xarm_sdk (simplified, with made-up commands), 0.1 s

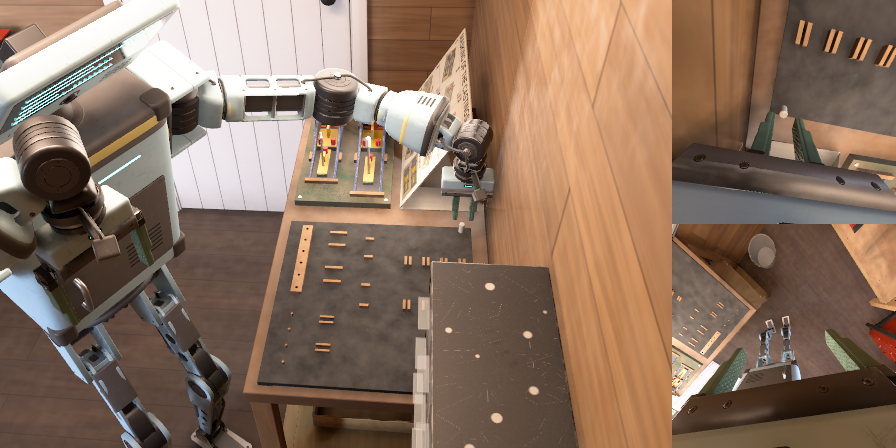R 396 -171 491, 0 0 -100, 0 -100 0, 110. L 507 604 69, 0 -1 -100, -85 -52 1, 25. Base. Camera 984 -403 1124, -46 54 -70, 79 61 -5
right.set_servo_cartesian([396.0, -170.6, 490.9, -179.9, -0.2, 0.0])
right.set_gripper_position(850)
left.set_servo_cartesian([507.2, 603.9, 69.0, 179.6, -0.2, -58.7])
left.set_gripper_position(197)
base.move(0.0, 0.0, 0.0)

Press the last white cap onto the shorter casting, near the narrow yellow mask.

right.set_servo_cartesian([396.0, -170.6, 490.7, -179.9, -0.1, 0.0])
left.set_servo_cartesian([506.9, 604.2, 68.4, 179.8, -0.2, -58.6])
base.move(-0.1, -0.3, 0.0)
